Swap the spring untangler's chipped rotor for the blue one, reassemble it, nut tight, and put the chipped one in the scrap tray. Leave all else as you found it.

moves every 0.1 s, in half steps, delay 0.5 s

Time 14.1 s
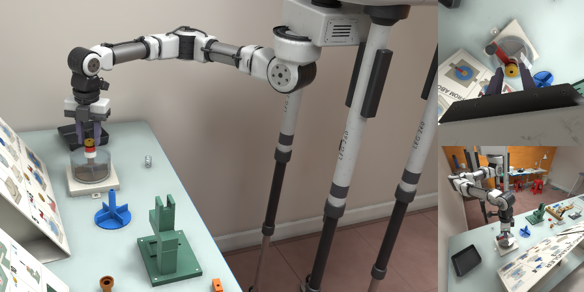C529 R421656521500600500599500484034e480599588

R500500500500500500466
hold
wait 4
R500500500500476500500
R500500500500434500500e501496502
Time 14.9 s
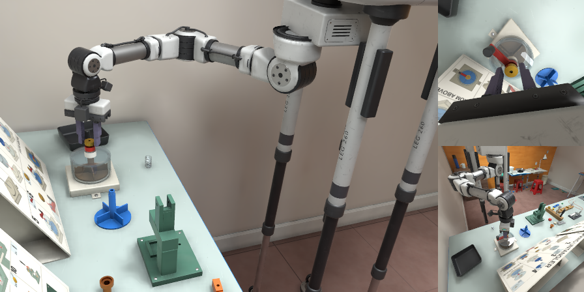C529 R421656521500600500598500482029e480599588

R500500500500402500500
R500500500501392502500e501496502
R500500500501390502500
R500500500501390502500e501494502
R500500500501390502500
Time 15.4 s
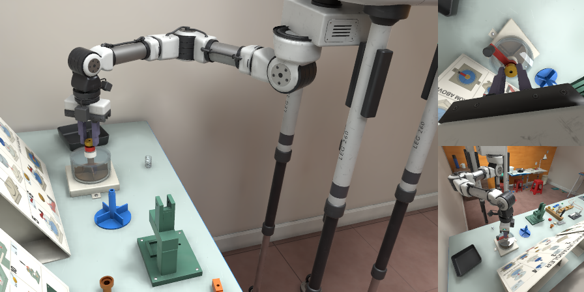C529 R421656521500600500599500488024e480599588

R500500500501388502500e501496502
R500500500501388502500
R500500500501390502500e501494502
R501500502501390502500
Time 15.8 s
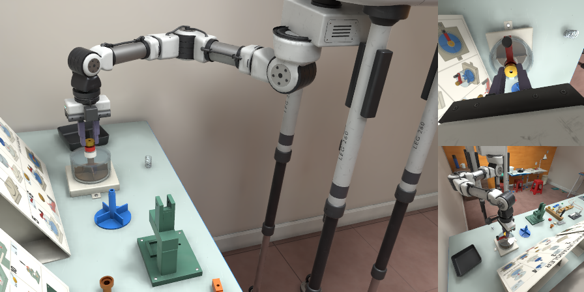C529 R421656521500600500576500565024e480598588

R501500502501390502500
R501500502501388502500e501500502
R501500502501388502500
R501500502501390502500e502490503
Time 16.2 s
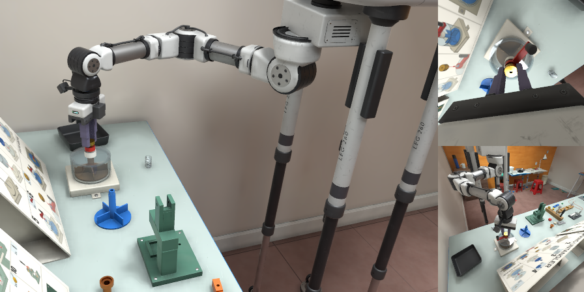C529 R421656521500600500518500598024e480598588

R499498503501390502500
R499498503501390502500
R499498503501390502500e501498502
R499498503502390503500
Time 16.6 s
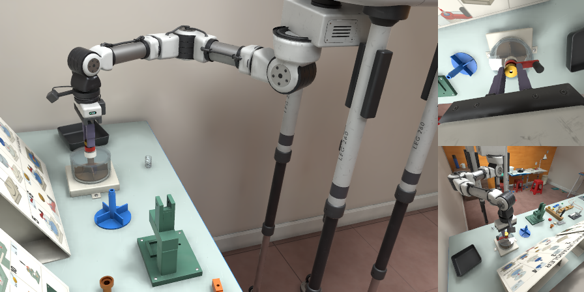C529 R421656521500600500443500582024e480598588

R499498503502390503500e502492503
R499498503502390503500
R499498503499388503500
R498498501499388503500e502498503
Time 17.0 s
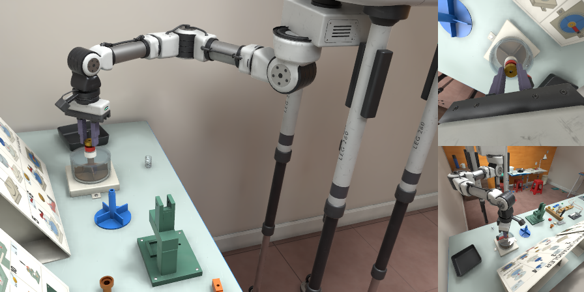C529 R421656521501600500400501508024e480598588

R498498501499390503500
R498498501499390503500e499492503
R498498501499390503500
R498498501499390503500
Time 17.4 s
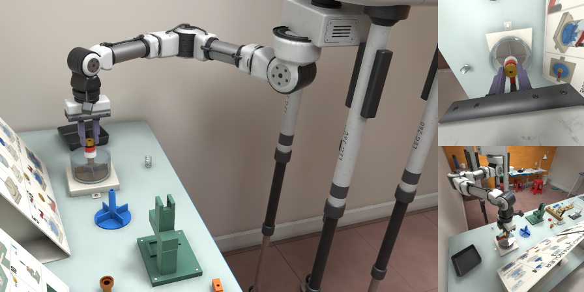C529 R421656521501600500418501443024e480597588

R498498501499390503500e502500503
R498498501499412503500
R498498501499454503500
hold
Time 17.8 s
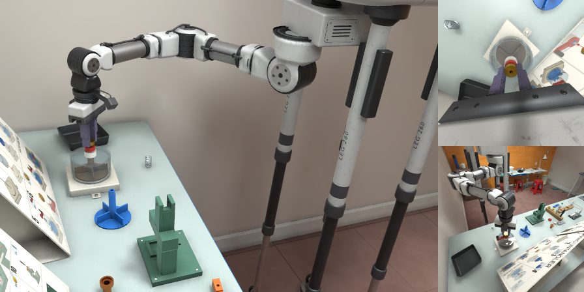C529 R421656521501600500492500400024e480597588

hold
R498498501499500503510
hold
hold
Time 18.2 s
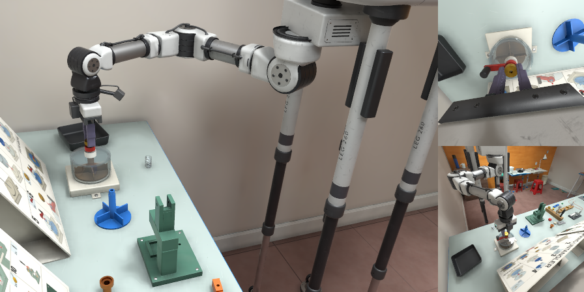C529 R421656521501600500553500415024e480597588

hold
hold
hold
R500502500500508500500
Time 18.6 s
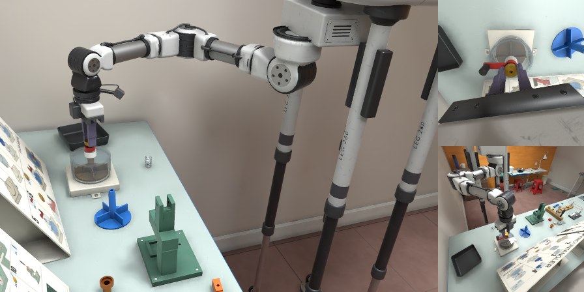C529 R421656521500600500558500419024e480597589

R500502500500544500500
R500500500499584498500e497496499
R499500498499606498500
R500500500499610498500
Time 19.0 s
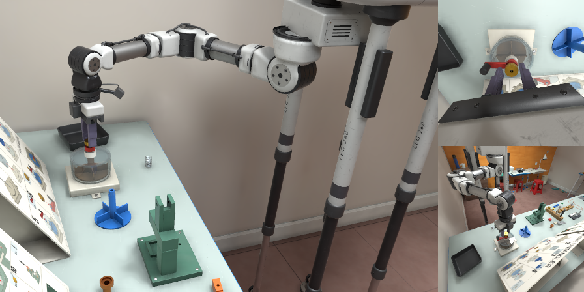C529 R421655521500600500558500418034e480597589

R502500499499610498500e501500502
R500500500500610500500
R500500500500610500500e497494499
R500500500499610498500
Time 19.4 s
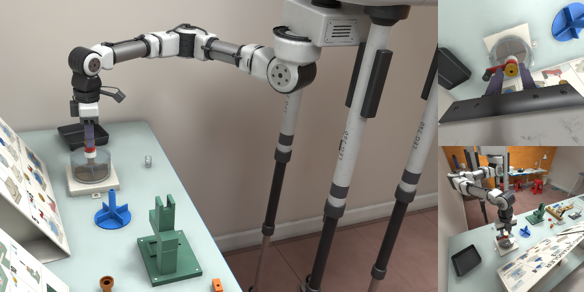C529 R420655521500600500512500401034e480597589

R500500500499610498500
R500500500499610498500e500502500
R500500500500610500500
R500500500500610500500e501494502
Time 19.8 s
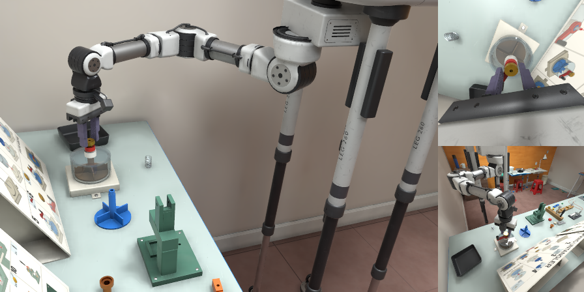C529 R421655521500600500447500415034e480597589

R500500500499610498500
R500500500499612498500
R500500500499612498500e500502500
R500500500500610500500
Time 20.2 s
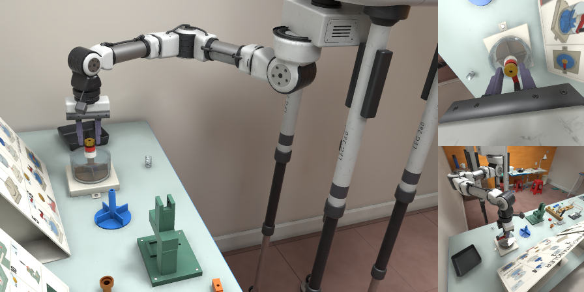C529 R421655521500600500401500487034e480597589

R500500500500610500500e500500500
R500500500499610498500
R500500500499610498500e500500500
R500500500500610500500
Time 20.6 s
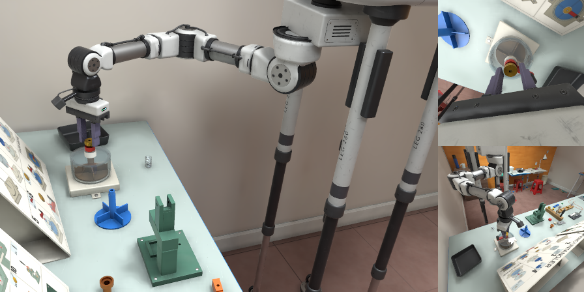C529 R421655521500600500421500561034e480598589

R500500500500610500500e501496502
R500500500497610499500
R500500500497610499500
R500500500499610498500e500500500
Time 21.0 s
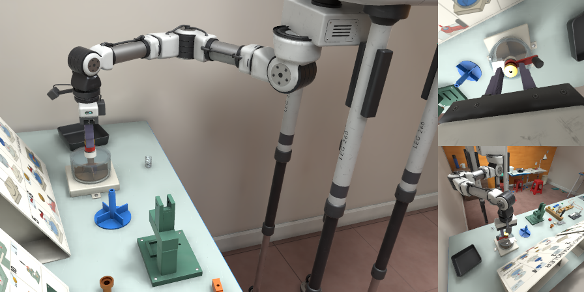C529 R420655521500600500487500599034e480598588

R500500500500610500500
R500500500500612500500
R500500500499612498500e500500500
R500500500499604498500
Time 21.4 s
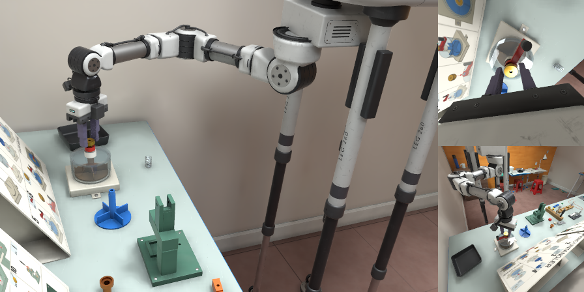C529 R421655521500600500561500579034e480599589

R500500500500566500500
R502500499500526500500
R500500500
hold
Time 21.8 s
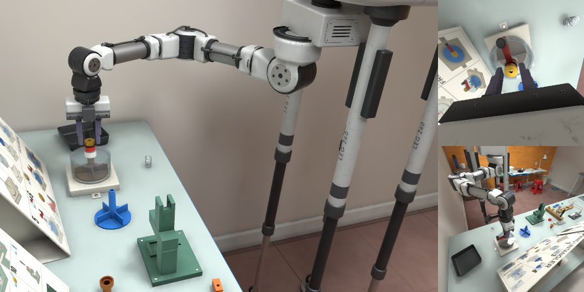C529 R421655521500600500598500522034e480599589

R500500500500500500466
hold
hold
hold
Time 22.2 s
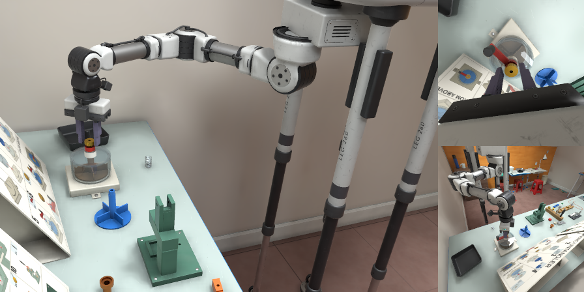C529 R421655521500600500598500483034e480599588

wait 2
R500500500500492500500
R500500500500456500500
R500500500501416502500e501494502
R500500500501394502500
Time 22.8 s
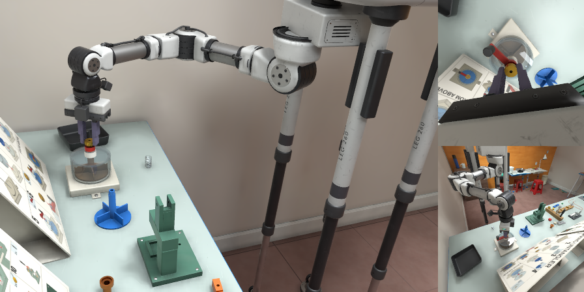C529 R421655521500600500598500483024e480599588

R500500500501390502500
R500500500501390502500e501496502
R500500500501390502500
R500500500501388502500e501494502
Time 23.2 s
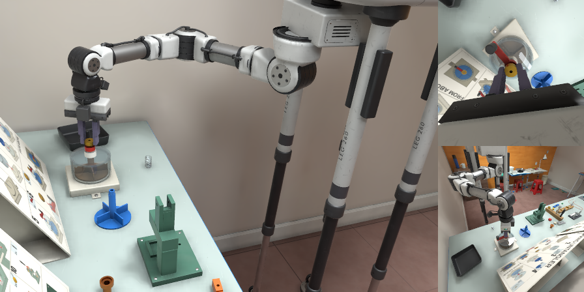C529 R421655521500600500599500512024e480599589

R500500500501388502500
R500500500501390502500e501494502
R500500500501390502500
R501500502501390502500
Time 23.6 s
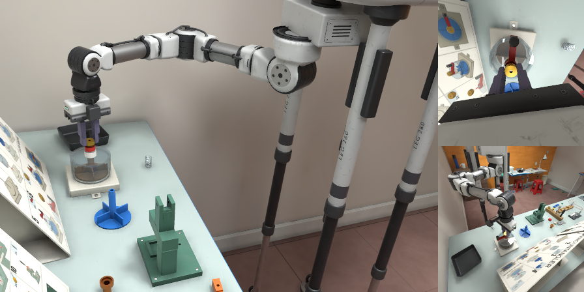C529 R421655521500600500562500578024e480598588

R501500502501390502500e502496503
R501500502501390502500
R501500502501388502500
R501500502501388502500e501500502
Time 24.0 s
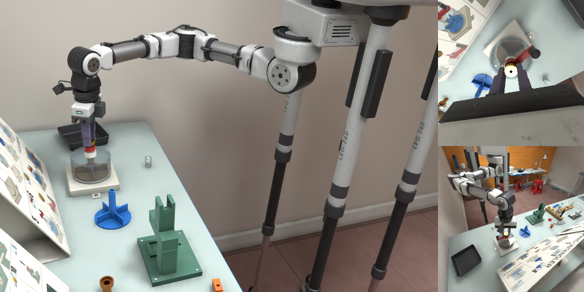C529 R421655521500600500488500599024e480597588

R499500503501390502500
R499500503501390502500e501496502
R499500503502390503500
R499502503502390503500e502492503
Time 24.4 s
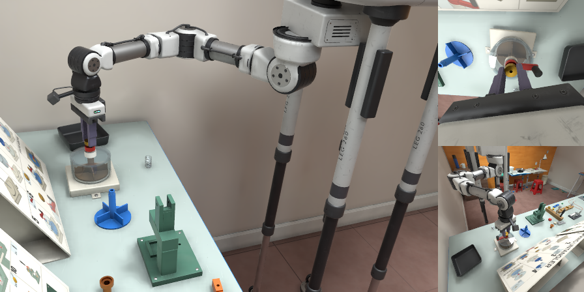C529 R421655521500600500421500562024e480598589

R499502503502390503500
R499502503501390502500
R498502501501390502500e501498502
R498502501501390502500
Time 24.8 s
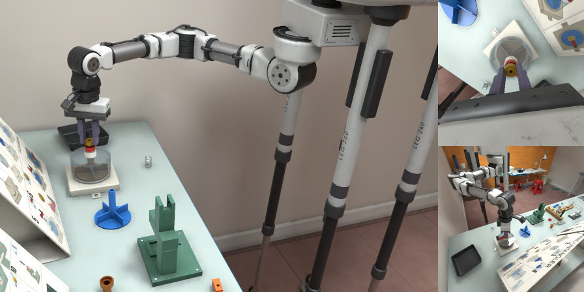C529 R421655521501600500401501488024e480598588

R498502501501390502500e501496502
R498502501499388503500
R498502501499388503500e502498503
R498502501499390503500
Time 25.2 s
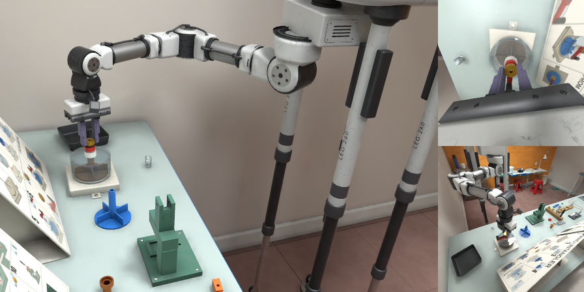C529 R421655521501600500438500421024e480597588

R498502501499398503500
R498502501499434503500e502500503
R498502501501472502500
hold
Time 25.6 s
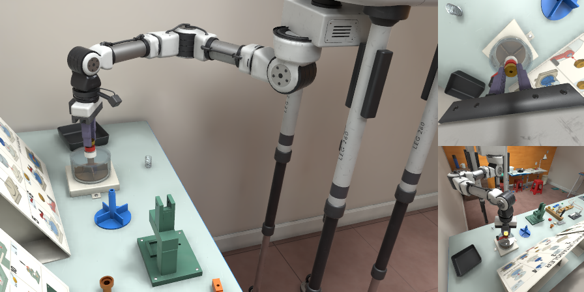C529 R421655521501600500503500400024e480597588

hold
R498502501501502502510
hold
hold
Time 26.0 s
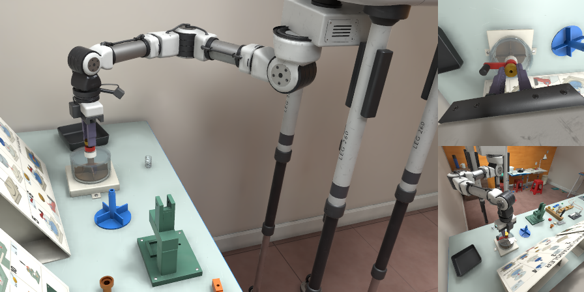C529 R421655521501600500558500418024e480596588

hold
R499500498500508500500
R500498500500544500500
R500500500498584501500e499498503
R500500500498604501500
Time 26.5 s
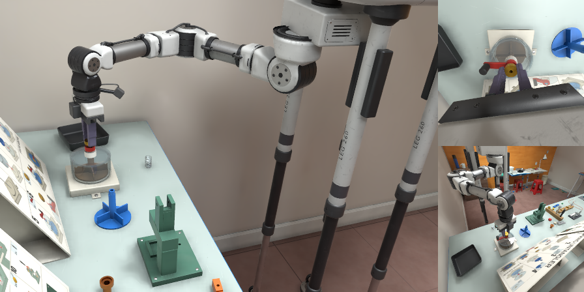C529 R421655521500600500558500419031e480596589

R500500500499610498500
R500500500499610498500e500502500
R500500500499610498500
R500500500500610500500e501494502
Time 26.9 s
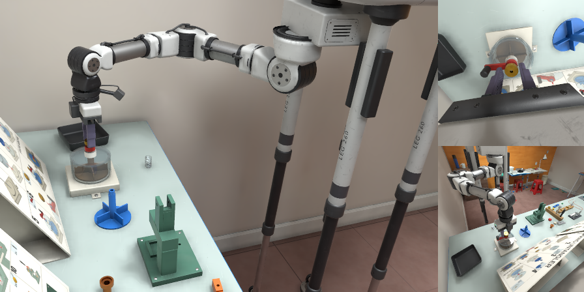C529 R421655521500600500540500409034e480597588

R500500500500612500500
R500500500499610498500
R500500500499610498500e500500500
R500500500499610498500
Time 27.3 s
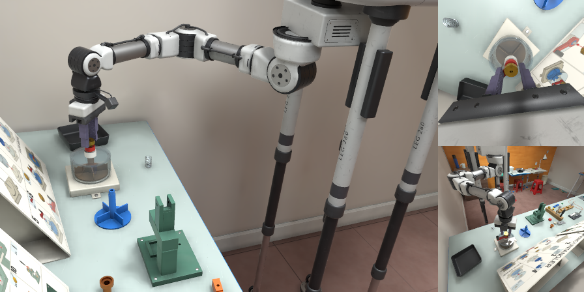C529 R421655521500600500456500410034e480597589

R500500500500610500500e501494502
R500500500500610500500
R500500500499610498500
R499500498497612499500e501500502
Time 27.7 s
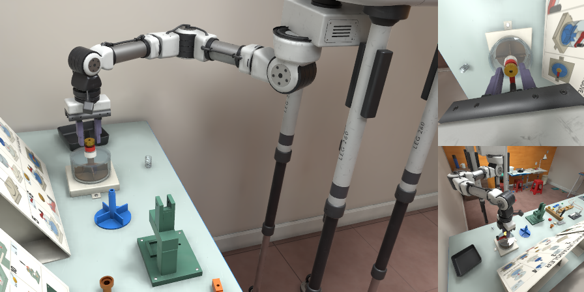C529 R421655521500600500405500468034e480597589

R500500500499612498500
R501500502499610498500
R500500500499610498500e500502500
R500500500500610500500
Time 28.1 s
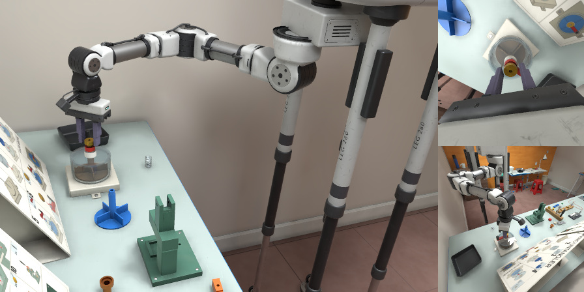C529 R421655521500600500410500544034e480598589

R500500500500610500500
R500500500499610498500e500502500
R500500500499610498500
R500500500500610500500e500498500
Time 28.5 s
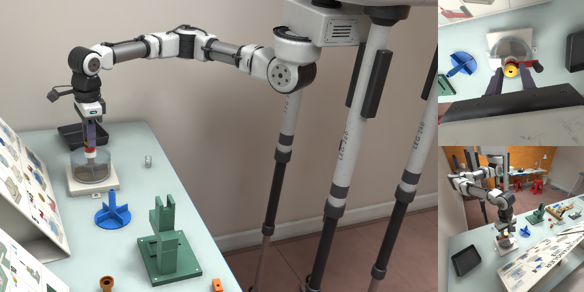C529 R421655521500600500468500595034e480598589

R500500500500610500500
R500500500499610498500e500498500
R500500500497610499500
R500500500498610501500
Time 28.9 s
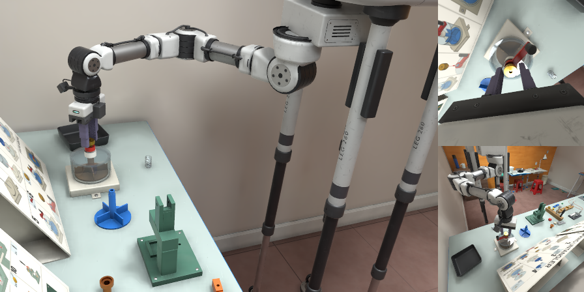C529 R420655521500600500535500594034e480598589

R500500500500604500500e500502500
R500500500499568498500
R500500500
R500500500500504500500
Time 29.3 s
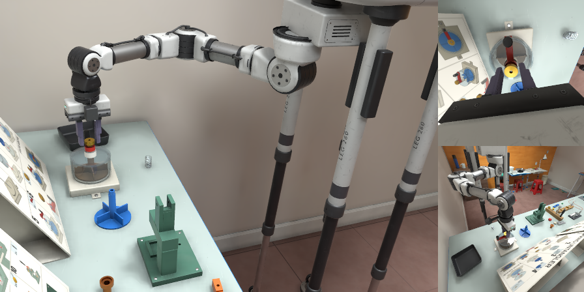C529 R420655521500600500595500532034e480598589

hold
hold
R500500500500500500466
hold
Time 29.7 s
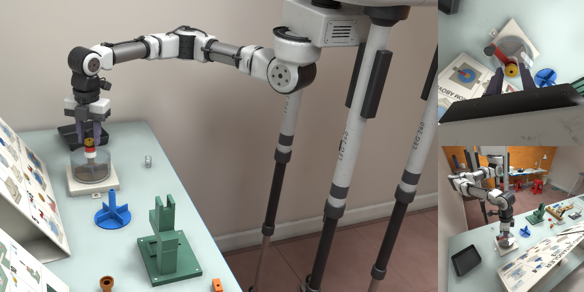C529 R421655521500600500599500483034e480599589

hold
hold
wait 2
R500500500500492500500
R500500500500456500500
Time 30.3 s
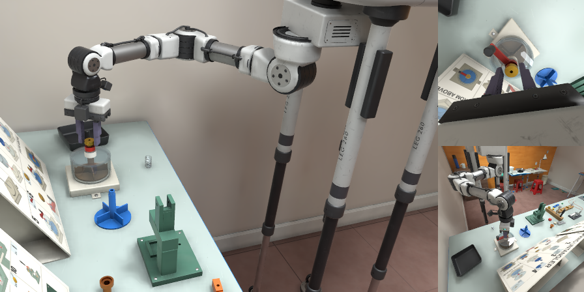C529 R420655521500600500599500483034e480599589

R500500500501416502500e501494502
R500500500501396502500
R500500500501390502500
R500500500501390502500e501494502
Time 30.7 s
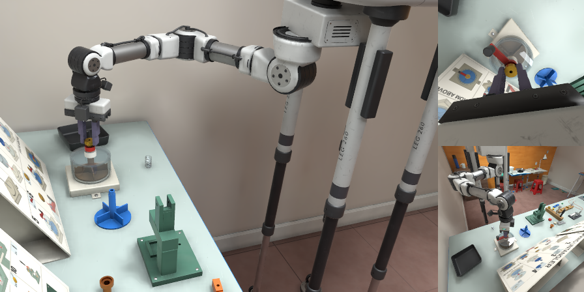C529 R421655521500600500599500485024e480599589

R500500500501390502500
R500500500501390502500
R500500500501388502500e501496502
R500500500501388502500
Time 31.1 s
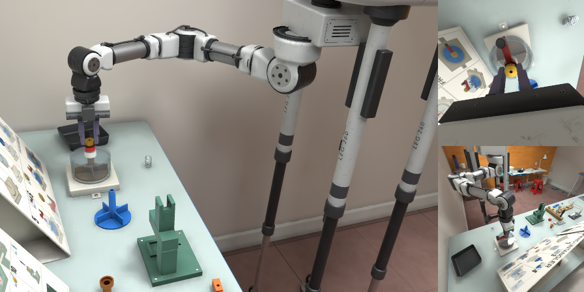C529 R421655521500600500587500549024e480599588

R500500500501390502500
R501500502501390502500e501500502
R501500502501390502500
R501500502501390502500e502492503
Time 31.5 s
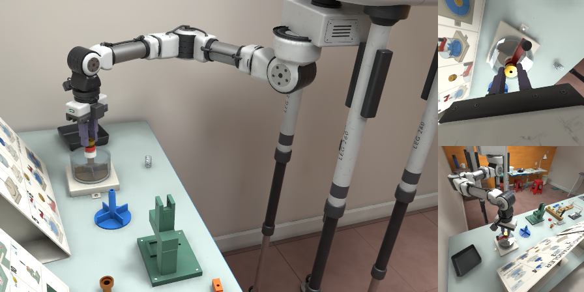C529 R421655521501600500527500596024e480598588

R501500502501390502500
R501500502501390502500
R499500503501390502500e502496503
R499500503501388502500
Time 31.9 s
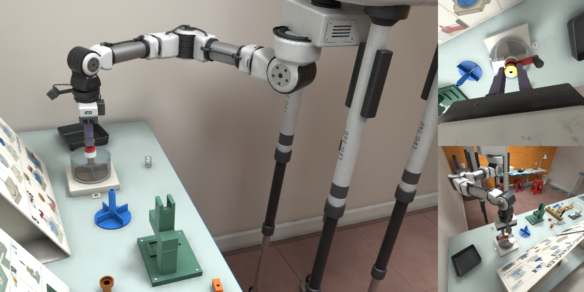C529 R421655521500600500460500591024e480598588

R499500503501388502500e501494502
R499500503502390503500
R499500503500390504500
R499500503499390503500e502498503
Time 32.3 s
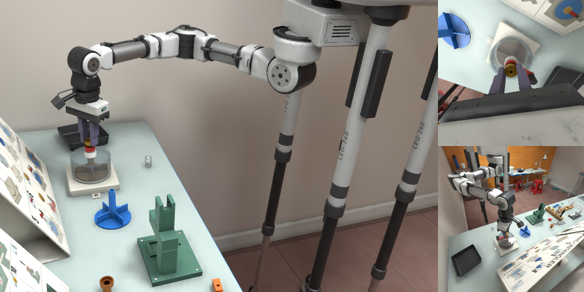C529 R421655521501600500404501527024e480597588

R499500503501390502500
R498500501501390502500
R498500501501390502500e499496503
R498500501499390503500
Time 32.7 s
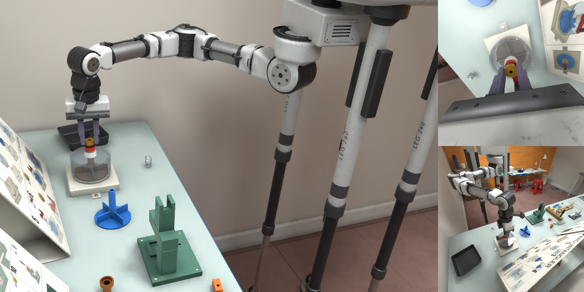C529 R421655521501600500413501451024e480597588

R498500501499390503500
R498500501499390503500e500496504
R498500501499396503500
R498500501499432503500
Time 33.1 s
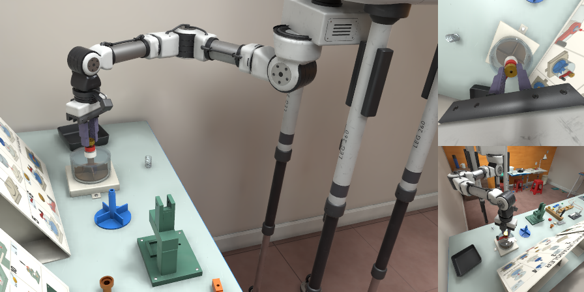C529 R421655521501600500464500407024e480597588

hold
hold
hold
R498500501501500502510
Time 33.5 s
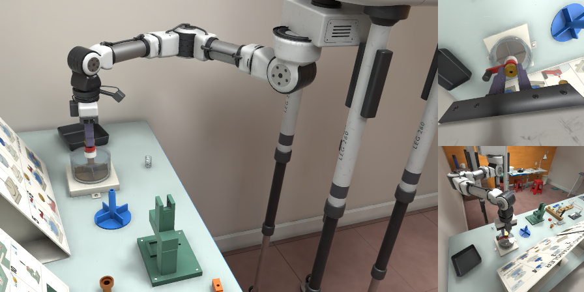C529 R421655521501600500548500412024e480596588

hold
hold
hold
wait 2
R500500500500524500500
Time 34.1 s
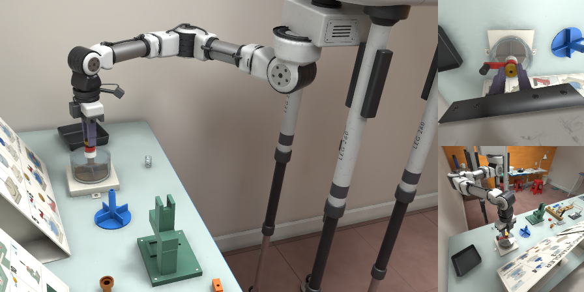C529 R421655521501600500558500418024e480597588

R500500500497566499500e498498501
R499500498497596499500
R500500500500608500500
R500500500500610500500e497498499
R500500500499610498500
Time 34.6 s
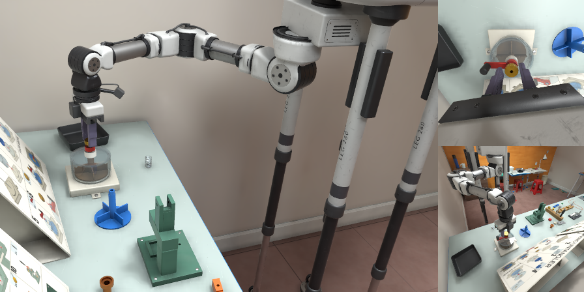C529 R421655521500600501557500418034e480597589

R500498500499610498500e500498500
R500500500499610498500
R500500500500612500500e501496502
R500500500500612500500
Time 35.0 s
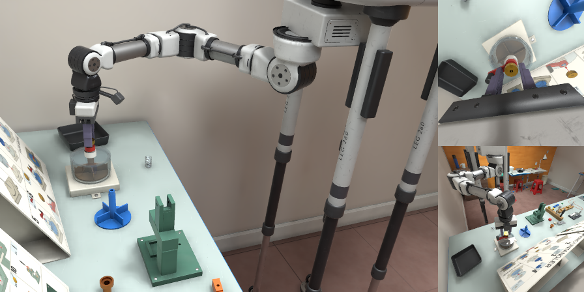C529 R421655521500600500493500400034e480597589

R500500500499610498500e500500500
R500500500499610498500
R500500500499610498500e501498502
R500500500500610500500
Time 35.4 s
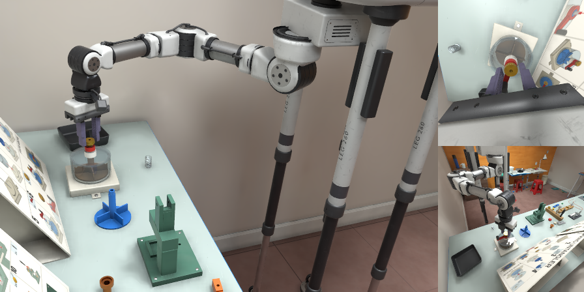C529 R421655521500600500432500427034e480597589

R500500500500610500500
R500500500499610498500e500502500
R500500500499610498500
R500500500500610500500e500498500
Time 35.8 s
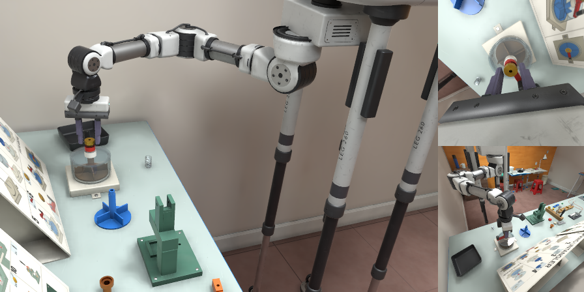C529 R421655521500600500400500497034e480597589

R500500500500610500500
R500500500500610500500e500500500
R500500500497612499500e502496503
R500500500497612499500
